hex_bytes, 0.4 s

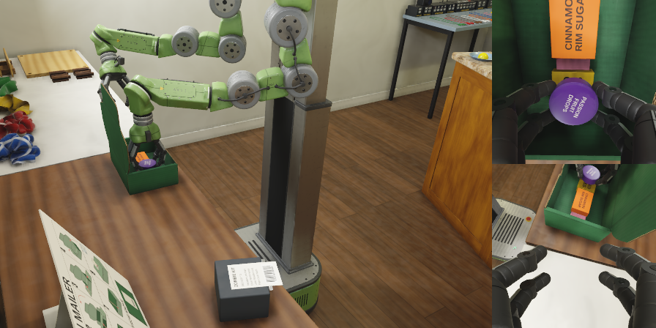R -438 636 1537, 30 77 -57, -71 -22 -67, 59, tips 18 -38 147, 18 38 147, -18 38 146, -18 -37 147. L -296 742 1272, 1 100 0, 89 -1 46, 39, tips 18 27 146, 18 -28 146, -18 -27 146, -18 26 146. Base. Camera 800, 2 50 87, 100 -3 0

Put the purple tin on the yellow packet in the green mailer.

8067FD80080080080086B8008008008008008008008008008008008007FE7FE8C88097F8800CF67FC80A80C8007D18178007DE816800823817800800800
